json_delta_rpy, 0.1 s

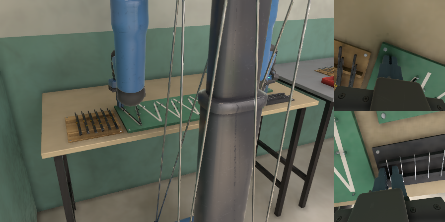R 323 -492 17, 0 0 -100, 0 -100 0, 13. L 487 178 17, 1 5 -100, 17 -98 -5, 3. Base. Camera -700 419 547, 84 -33 -43, -37 -93 0

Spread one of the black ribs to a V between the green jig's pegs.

{"left": {"position": {"x": -0.2, "y": 0.2, "z": -1.0}, "rotation": {"roll": -0.8, "pitch": 0.0, "yaw": 0.1}, "grip": 0.00}}
